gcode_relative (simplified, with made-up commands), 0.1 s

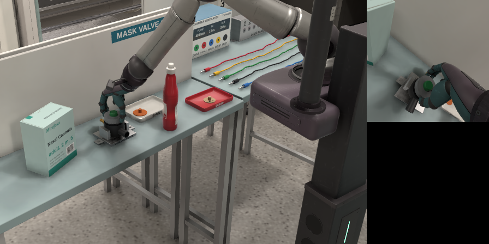R 519 404 973, 1 1 -100, 97 25 1, 56, tips 14 9 124, 24 81 125, 7 81 125, -9 40 60, -21 40 54. Base. Camera -786 1077 1784, 70 -51 -50, -58 -81 3

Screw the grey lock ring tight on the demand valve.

G91 G1 X0.8 Y0.3 Z0.2 A-0.1 B-0.3 C-11.3 S41.7
M100 (ring) 0.1 0.9 -1.5
M100 (little) -0.2 1.2 -1.9
